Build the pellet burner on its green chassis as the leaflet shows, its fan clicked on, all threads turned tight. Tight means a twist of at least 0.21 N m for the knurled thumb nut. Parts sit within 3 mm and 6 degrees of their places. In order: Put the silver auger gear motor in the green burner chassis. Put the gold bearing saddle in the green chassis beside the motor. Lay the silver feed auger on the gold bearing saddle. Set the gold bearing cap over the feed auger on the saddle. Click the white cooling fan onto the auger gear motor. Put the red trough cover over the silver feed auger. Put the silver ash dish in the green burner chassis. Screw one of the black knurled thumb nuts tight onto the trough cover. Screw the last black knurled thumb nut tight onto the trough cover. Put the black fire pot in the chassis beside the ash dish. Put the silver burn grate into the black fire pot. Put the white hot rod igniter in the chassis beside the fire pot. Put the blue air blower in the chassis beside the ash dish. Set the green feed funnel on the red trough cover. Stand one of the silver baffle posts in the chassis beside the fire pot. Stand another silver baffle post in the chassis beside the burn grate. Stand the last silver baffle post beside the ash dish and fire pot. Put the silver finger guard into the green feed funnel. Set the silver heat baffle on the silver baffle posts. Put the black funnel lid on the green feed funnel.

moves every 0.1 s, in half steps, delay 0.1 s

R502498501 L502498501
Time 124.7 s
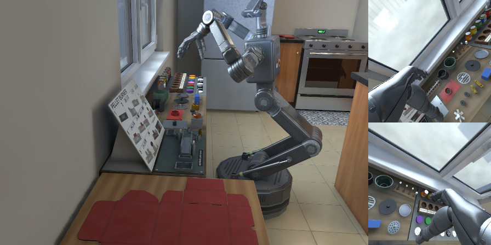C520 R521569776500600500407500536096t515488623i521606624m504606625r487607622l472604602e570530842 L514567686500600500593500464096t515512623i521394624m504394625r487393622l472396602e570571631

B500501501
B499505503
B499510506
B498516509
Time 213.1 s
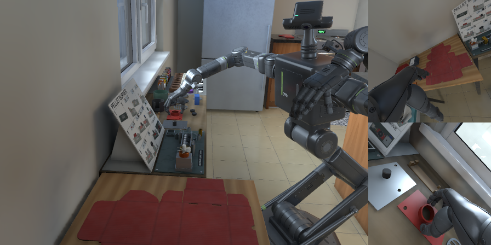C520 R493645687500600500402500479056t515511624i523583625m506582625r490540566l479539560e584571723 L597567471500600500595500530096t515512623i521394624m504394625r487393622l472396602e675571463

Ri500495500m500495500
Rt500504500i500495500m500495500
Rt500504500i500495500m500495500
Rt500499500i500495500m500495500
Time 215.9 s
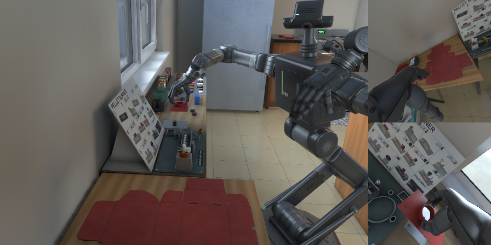C520 R500615634500600501402500479040t515519624i524574625m506573625r490542556l478542551e561565710 L597567471500600500595500530096t515512623i521394624m504394625r487393622l472396602e675571463

R519498385
R518498384
R518498386e435492403
R518498386e442490398 Le503498500
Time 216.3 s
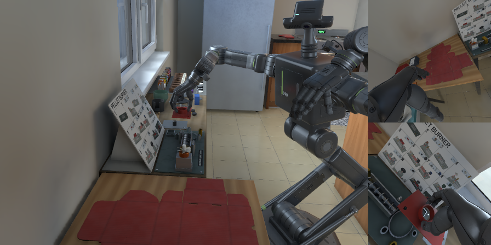C520 R504615611500600501402500479040t515519624i524574625m506573625r490542556l478542551e547565694 L596567471500600500595500530096t515512623i521394624m504394625r487393622l472396602e675571463

R518498386e449494393
R519498388e457498393
R519516395e466504395
R514528409e477512407
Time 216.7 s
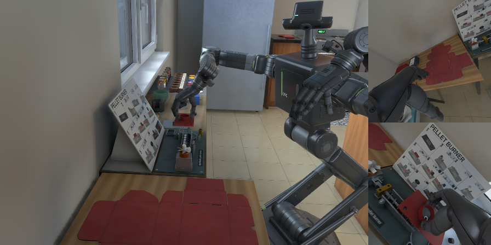C520 R507616588500600501402500479040t515519624i524574625m506573625r490542556l478542551e537564673 L596567471500600500595500530096t515512623i521394624m504394625r487393622l472396602e675571463

R511540441e486520436
R506542471e493522465
R502530494
hold
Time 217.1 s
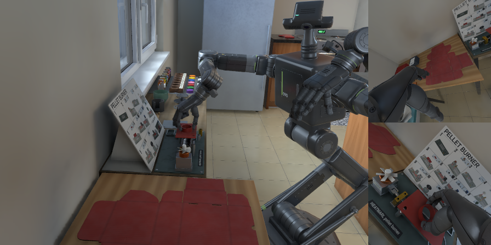C520 R509624575500600501402501479040t515519624i524574625m506573625r490542556l478542551e533568659 L596567470500600500595500530096t515512623i521394624m504394625r487393622l472396602e675571463

hold
hold
hold
hold
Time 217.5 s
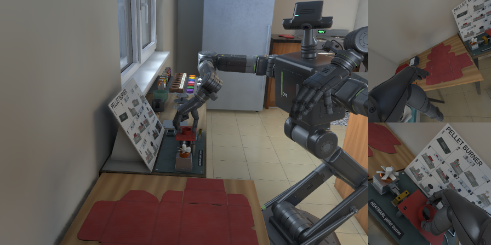C520 R509625575500600500402500479040t515519624i524574625m506573625r490542556l478542551e533568659 L596567471500600500595500530096t515512623i521394624m504394625r487393622l472396602e675571463

R502496504
R502496507
hold
hold
hold
